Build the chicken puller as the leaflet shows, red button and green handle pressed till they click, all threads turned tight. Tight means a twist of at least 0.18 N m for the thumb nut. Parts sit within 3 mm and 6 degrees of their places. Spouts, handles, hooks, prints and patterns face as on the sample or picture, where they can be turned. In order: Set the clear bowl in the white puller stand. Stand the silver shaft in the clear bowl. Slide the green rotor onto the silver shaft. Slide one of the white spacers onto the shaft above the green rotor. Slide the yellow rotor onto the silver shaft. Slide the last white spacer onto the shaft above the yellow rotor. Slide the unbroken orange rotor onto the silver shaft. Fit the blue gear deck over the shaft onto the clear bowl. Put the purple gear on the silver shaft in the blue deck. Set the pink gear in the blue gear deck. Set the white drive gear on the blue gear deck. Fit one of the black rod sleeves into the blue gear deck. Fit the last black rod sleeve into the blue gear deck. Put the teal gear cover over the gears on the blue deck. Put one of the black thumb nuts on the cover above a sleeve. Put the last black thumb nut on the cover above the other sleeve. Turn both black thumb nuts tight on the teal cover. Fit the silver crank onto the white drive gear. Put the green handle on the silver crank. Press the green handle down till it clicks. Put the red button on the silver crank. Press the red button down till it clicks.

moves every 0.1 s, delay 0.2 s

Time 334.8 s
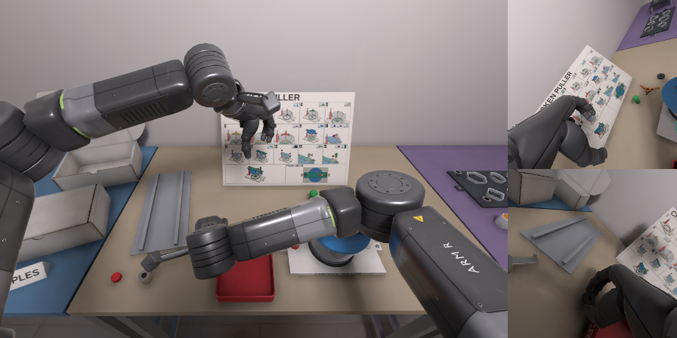C540 R472627321499600505473495596022t515529624i524566625m506565625r490541558l479541552e557569308 L503573358503600504443505418063t515492624i524415625m507414625r490459566l478461560e414541311

R513437500
R520436500t501512497i499494499r500501499
R530441501t501513496i499493498m499494498r500502499e530471498
R541447502t501515496i499492498m499493498
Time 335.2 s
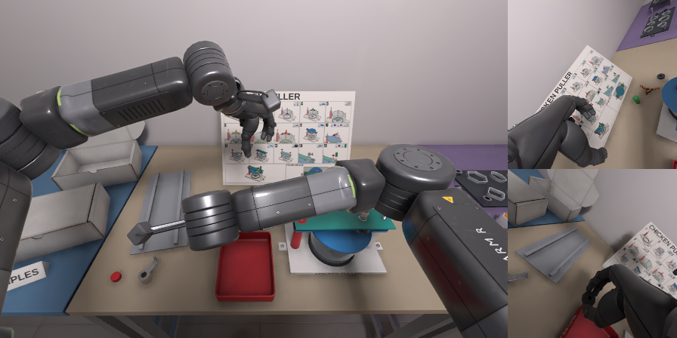C540 R476603321499600505473495596022t515529624i524566625m506565625r490542556l478542551e561557309 L503573358503600505443505418063t515492624i524415625m507414625r490459566l478461560e414540311

R552460502t501516496i499491498
R559472502
R564486503m500493497
R565499503
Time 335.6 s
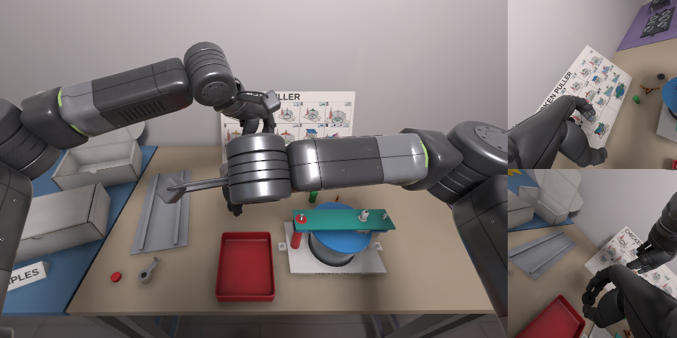C540 R498583322498600505473494596021t515529624i524566625m506565625r490543556l478542551e584545305 L503573358503600504443505418063t515492624i524415625m507414625r490459566l478461560e414540311

R563512503t501513496i499493498m500494498
R557519503t501511497i499494498m500496498
R538519502
R519516500
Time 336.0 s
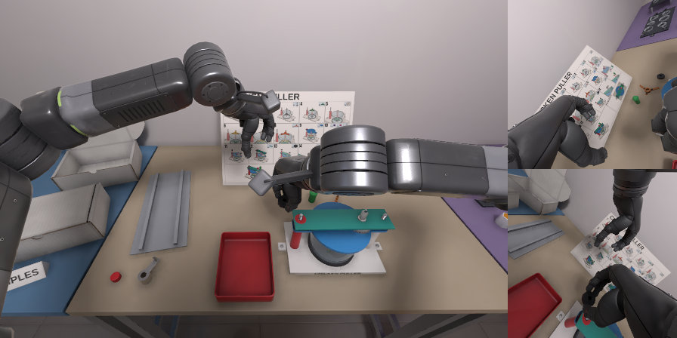C540 R521585324498600505473495596022t515529624i524566625m506565625r490543556l478542551e604548295 L503573358503600505443505418063t515492624i524415625m507414625r490459566l478461560e414540311

R505510499
R500505500i499494499
hold
hold
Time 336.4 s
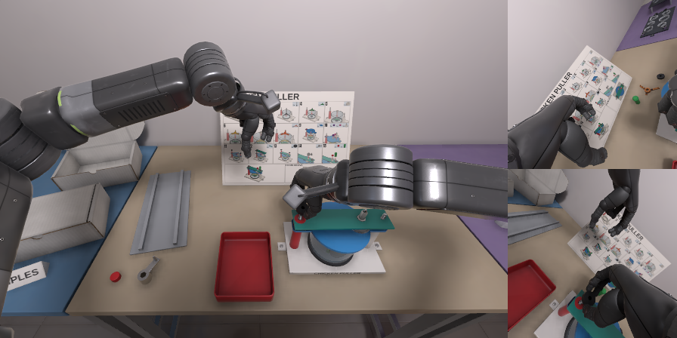C540 R528591324498600505473495596022t515529624i524566625m506565624r490543556l478542551e614553287 L503573358503600505443505418063t515492624i524415625m507414625r490459566l478461560e414540311

hold
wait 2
R499499499
R498499499
hold
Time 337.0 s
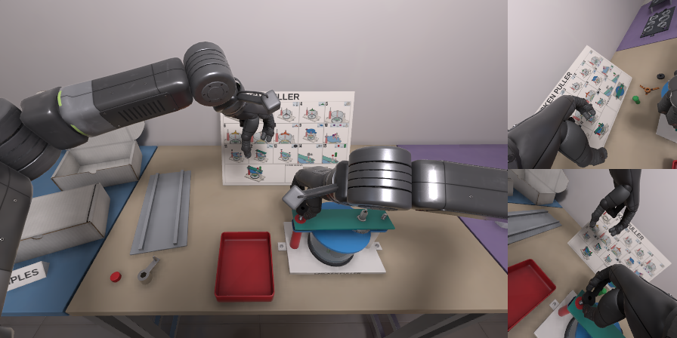C540 R528592325499600505473495596022t515529624i524566626m506565624r490543556l478542551e614553287 L503573358503600505443505418063t515492624i524415625m507414625r490459566l478461560e414540311

hold
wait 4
R500501498
R501503498
R501504498
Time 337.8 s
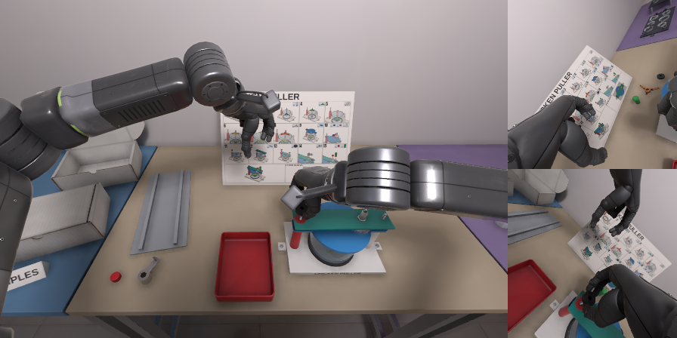C540 R528592325499600505473495596022t515529624i524566626m506565624r490543556l478542551e614553287 L503573358503600505443505418063t515492624i524415625m507414625r490459566l478461560e414540311

R500504498
R499504499
R499503499
R500503499
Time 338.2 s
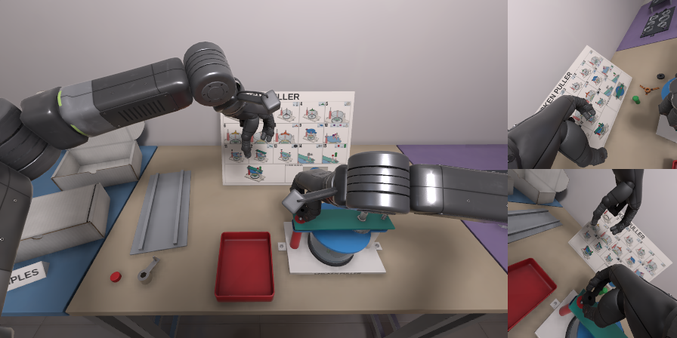C540 R528594324499600505473495596022t515529624i524566626m506565624r490543556l478542551e614555287 L503573358503600505443505418063t515492624i524415625m507414625r490459566l478461560e414540311

R500503499
R500504499
R499503499
hold
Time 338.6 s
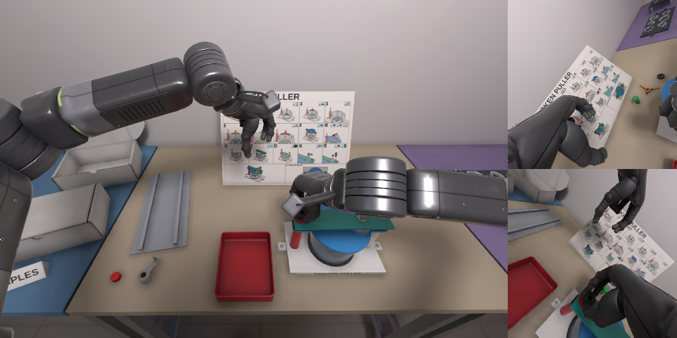C540 R528595324499600505473495596022t515529624i524566626m506565624r490543556l478542551e614555287 L503573358503600504443505418063t515492624i524415625m507414625r490459566l478461560e414540311

hold
Rt500508498i499495499m500497500
Rt500503500i500498500m500499500
Rt500499500i500501500m500501500
Rt500499500i500501500
R500499499t500498500i500502500m500502500
R500497499t500498500i500503500m500503500
R500490499500501500500t500495500i500504500m500505500r500499501l500499501
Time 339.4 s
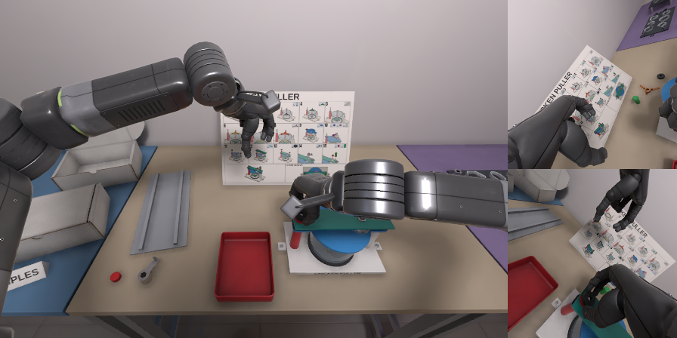C540 R528596324499600505473495596025t515527625i524568626m506567625r490543556l478542551e614556287 L503573358503600504443505418063t515492624i524415625m507414625r490459566l478461560e414540311

R504483501500504500500t500498500i500501500m500502500r500499502
R518479507500511500500t500494500i500504500m500505500r500498506l501498505
R535482515500520500500r500499504l501499503
R549491521500529500500r500499506l501499505
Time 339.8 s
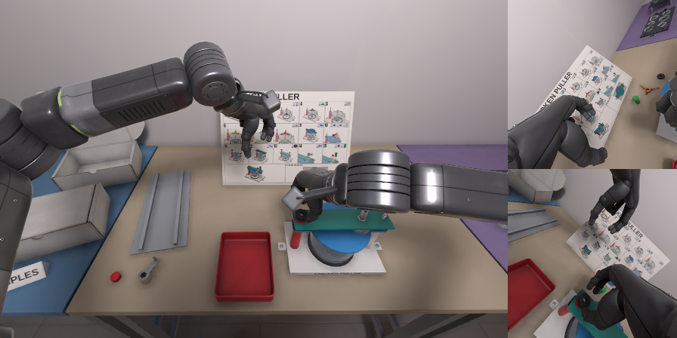C540 R530592325499600505477495597032t515523625i524571626m506571625r490542557l478541552e614554287 L503573358503600504443505418063t515492624i524415625m507414625r490459566l478461560e414540311

R555502524500535500500r500499505l500499504
R555511525500539499500l500499504
R551516524500541499500l500500502
R548521522500541499500r500500501
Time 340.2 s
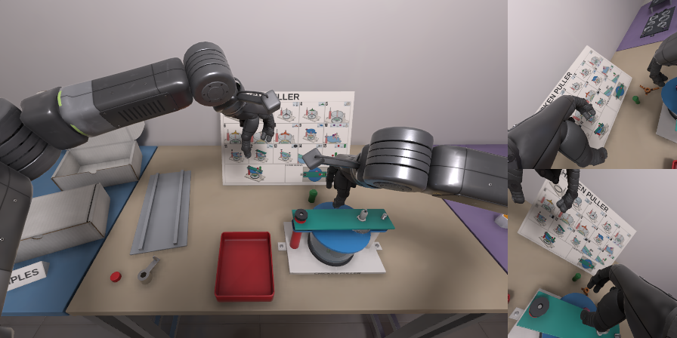C540 R550590334500600505520495598040t514519625i524574626m506574625r490540564l479539558e619552282 L503573358503600505443505418063t515492624i524415625m507414625r490459566l478461560e414540311

R546525521501540499500
R545532520501540499500e492507508
R542539519500539499500e491501510
R534544516500534499500e488505512
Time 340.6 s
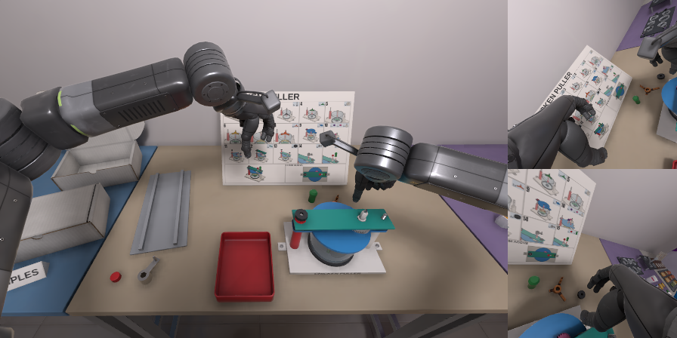C540 R571599344503600504572495569040t514519625i524574626m506574625r490540566l478539559e619556282 L503573358503600505443505418063t515492624i524415625m507414625r490459566l478461560e414540311

R525546511501527499500e487513512
R512537505501517499500e490516508
R504524501500508500500
R500511499500503500500
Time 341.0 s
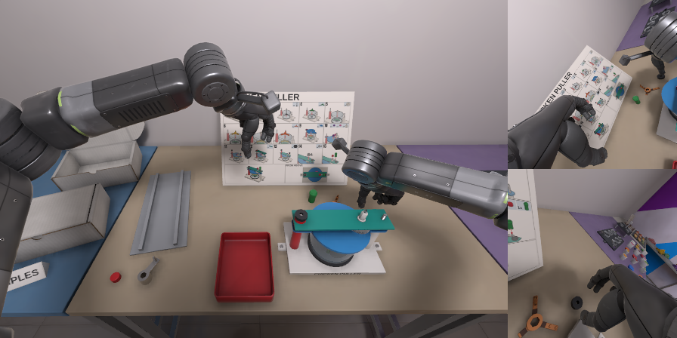C540 R584618350505600502595495531040t514519625i524574626m506574625r490540566l478539559e614559286 L503573358503600504443505418063t515492624i524415625m507414625r490459566l478461560e414540311

R499505499
hold
hold
hold
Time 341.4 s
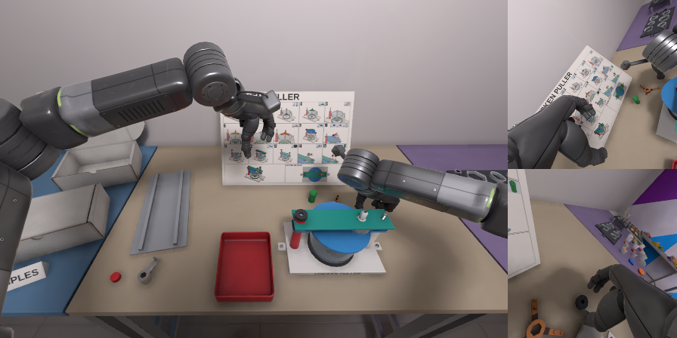C540 R585623350505600501596495526040t514519625i524574626m506574625r490540566l478539559e612562288 L503573358503600505443505418063t515492624i524415625m507414625r490459566l478461560e414540311

R499506500
R499512500
R499513500
R499508499
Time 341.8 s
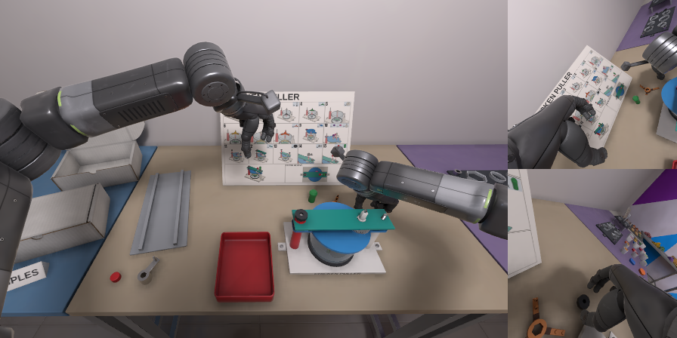C540 R585625351505600501596495527040t514519625i524574626m506574625r490540566l478539559e612563288 L503573358503600505443505418063t515492624i524415625m507414625r490459566l478461560e414540311

R499506498
R500503499
hold
hold
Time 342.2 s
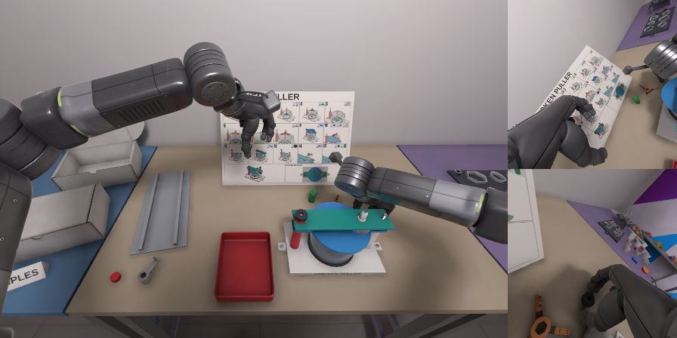C540 R585629351505600501596495527040t514519625i524574626m506574625r490540566l478539559e611565288 L503573358503600504443505418063t515492624i524415625m507414625r490459566l478461560e414540311

R499499499t501504500i500496500m500498501
Rt501509500i500494500m500492501
Rt500511500i500494500m500489500
Rt500505500i500493500m500494500
Ri500497500
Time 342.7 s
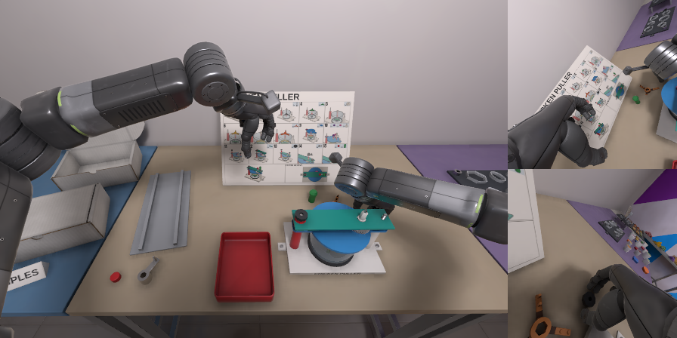C540 R585630351505600501596495527034t515523625i524571626m506572626r490540566l478539559e611565288 L503573358503600505443505418063t515492624i524415625m507414625r490459566l478461560e414540311

Rt500505498i499497499m500497498r500500499
Rt501511497i499496499m500495498r500500497l501500497
Rt501512496i499495498
Rt501512497i499494498m500494498r500500497
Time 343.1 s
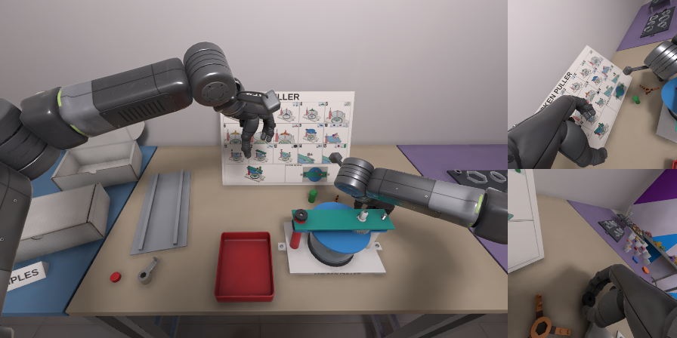C540 R585630351505600501596495527024t515527625i524566626m506566626r490540566l478539559e611565288 L503573358503600505443505418063t515492624i524415625m507414625r490459566l478461560e414540311

Rr500500497l501501498
Rl501501498
Rr500500497l500500498
Rl500500498
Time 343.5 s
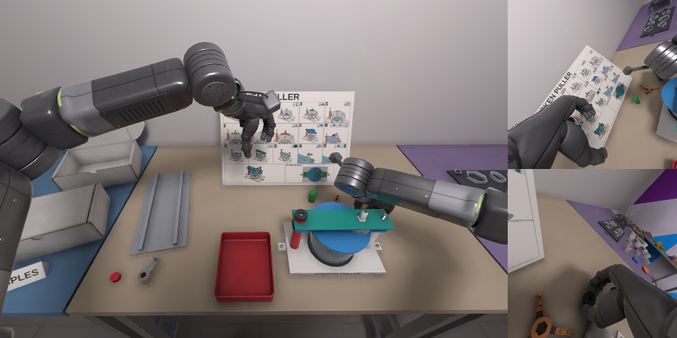C540 R585630351505600501596495527022t515529624i523566625m506565625r490540562l479539556e611565288 L503573358503600504443505418063t515492624i524415625m507414625r490459566l478461560e414540311

R500497499r500501497l500500498
R500490499500499500500
R499481499500496500500r500501498l500501498
R499468498500486500500
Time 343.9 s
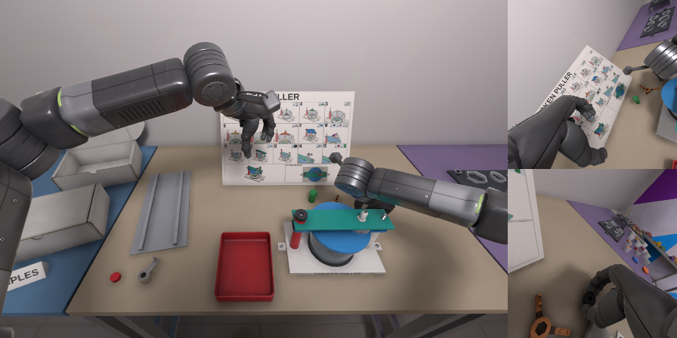C540 R585629351505600501596495527022t515529624i523566625m506565625r490541558l479540553e611565288 L503573358503600504443505418063t515492624i524415625m507414625r490459566l478461560e414540311

R499458496500476500500t500511497r499501498
R498454493500469500500
R497455491500464500500i500494499r499501499l500501499
R496459488500462500500
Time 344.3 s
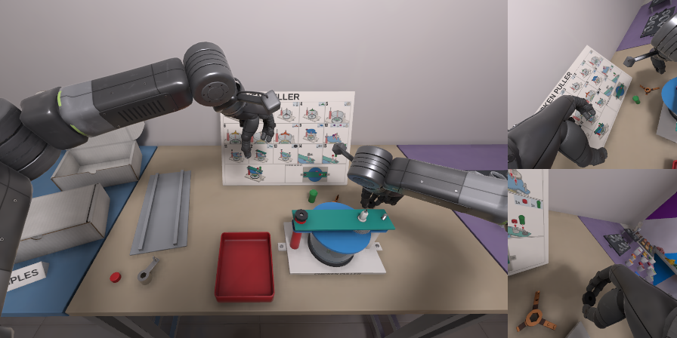C540 R585615350505600503587495549022t515529624i523566625m506565625r490542556l478541551e617559284 L503573358503600504443505418063t515492624i524415625m507414625r490459566l478461560e414540311

R495462486500463500500t501512497r500501500
R494465483500463500500
R493467479500462500500t501511497
R491471472500462500500t501512497
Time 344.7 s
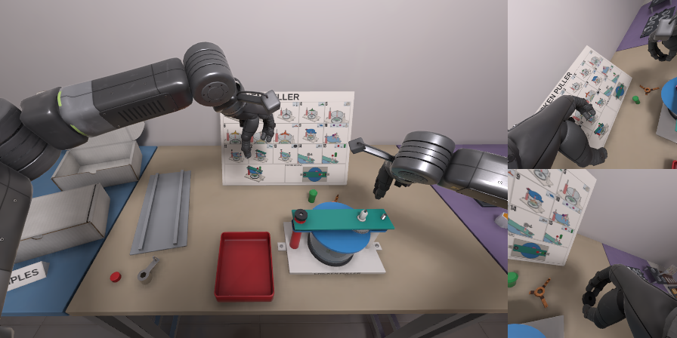C540 R583599345503600505549495587022t515529624i524566625m506565625r490542556l478542551e627551270 L503573358503600505443505418063t515492624i524415625m507414625r490459566l478461560e414540311

R488477466500463500500t501514496i499493498m500493497
R487488463500467500500t501515496i498492498m500492497
R487499463500471500500t501516495
R491507475499481501500
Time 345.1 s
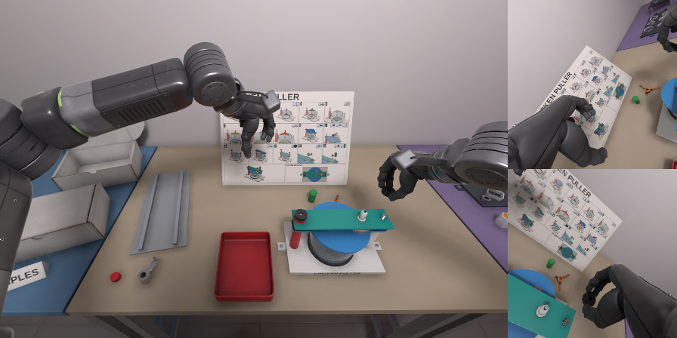C540 R579588333501600506497494600022t515529624i524566625m506565625r490543556l478542551e635549253 L503573358503600504443505418063t515492624i524415625m507414625r490459566l478461560e414540311

R495510488499491501500
R497508496t501513497i499493498m500494498
R498505499t501511497i499494498m500495498
hold
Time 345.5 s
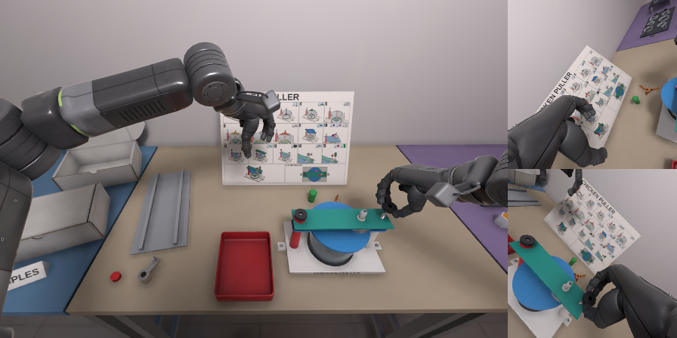C540 R576591325498600506474494596022t515529624i524566626m506565625r490543556l478542551e638550242 L503573358503600505443505418063t515492624i524415625m507414625r490459566l478461560e414540311

hold
hold
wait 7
R498501499
R498503499
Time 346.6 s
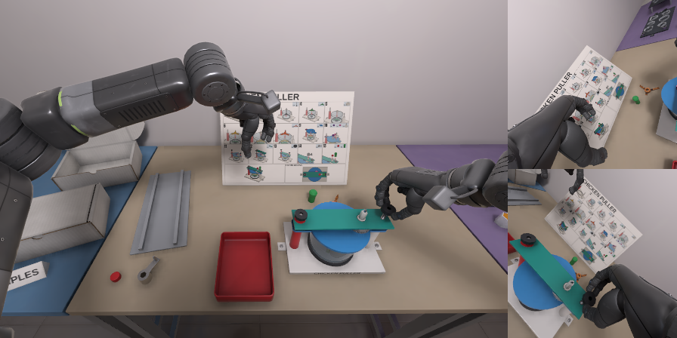C540 R576592325498600505474494596022t515529624i524566625m506565625r490543556l478542551e638551242 L503573358503600505443505418063t515492624i524415625m507414625r490459566l478461560e414540311

R498504499
R499503499
R499503499
R499503499
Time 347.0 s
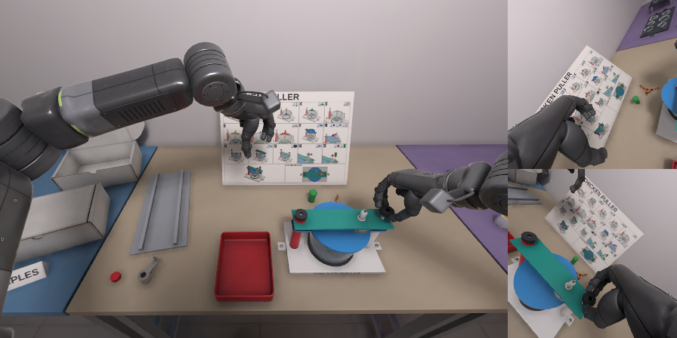C540 R576594325498600505474494596022t515529624i524566625m506565625r490543556l478542551e638551242 L503573358503600505443505418063t515492624i524415625m507414625r490459566l478461560e414540311

R499503499
R499503499
R499504499
R498503499
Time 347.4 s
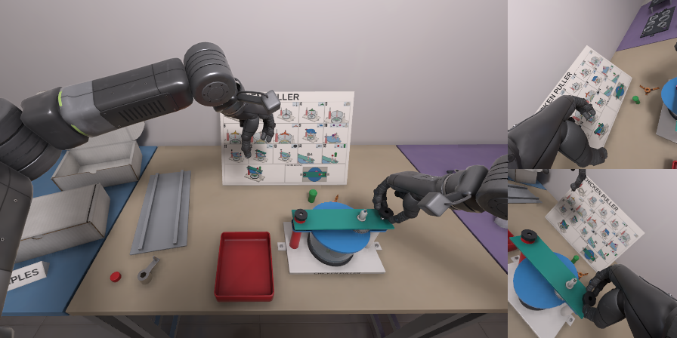C540 R576595325498600505474494596022t515529624i524566625m506565625r490543556l478542551e638551242 L503573358503600505443505418063t515492624i524415625m507414625r490459566l478461560e414540311

R498501499
hold
Rt501514496i499493498m500493498
Rt501515496i499492498m500492498
Rt501512497i499494498m500494498 Lt500496500i500503500m500503500
Rt500504499i500498499m500498499 Lt500491500i500509500m500509500
R498498499t500499500i500501500m500501500 Lt500488500i500512500m500512500
